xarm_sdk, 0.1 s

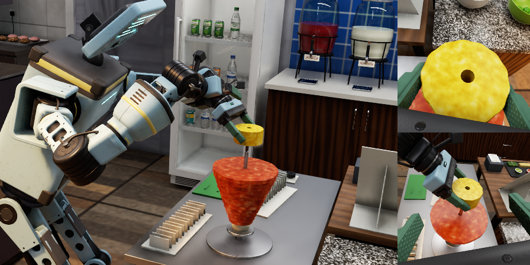R 538 -233 514, 40 81 -43, 90 -26 36, 110. L 629 -89 376, 69 -33 -64, -43 -90 -1, 89. Base. Camera 641 -1656 869, -10 95 -30, 99 12 5
right.set_servo_cartesian([538.4, -232.7, 513.6, 139.7, -56.1, 109.2])
right.set_gripper_position(850)
left.set_servo_cartesian([628.5, -88.9, 375.6, -179.5, -49.9, -26.1])
left.set_gripper_position(687)
base.move(0.0, 0.0, 0.0)

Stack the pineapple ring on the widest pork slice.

right.set_servo_cartesian([538.2, -232.4, 513.4, 139.7, -56.1, 109.2])
left.set_servo_cartesian([628.0, -89.1, 356.7, -179.6, -50.0, -26.1])
left.set_gripper_position(611)
